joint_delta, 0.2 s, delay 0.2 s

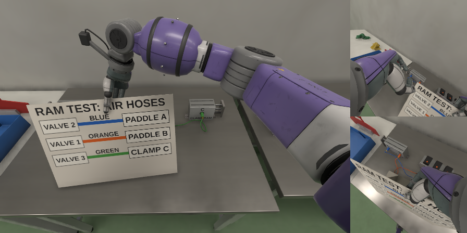R joints 94 19 -74 77 -95 79 -107, 510 54 246, -51 48 -71, 81 -2 -59, 0, tips 15 39 123, 20 51 124, 3 50 123, -12 49 121. L joints 47 53 13 123 60 -94 74, 473 313 424, 40 -58 -71, -82 -57 0, 14, tips 17 -27 106, 17 -68 108, 7 -44 75, -10 -40 66. Torso joints 502. Base. Head -20 47. Camera 119 -27 576, 64 -23 -73, -34 -94 0

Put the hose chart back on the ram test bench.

R498493500471503498478500t503537478i498475486m501491495r500497499 L500500500500500500500501t500501500i500500500r500500500 B500500500
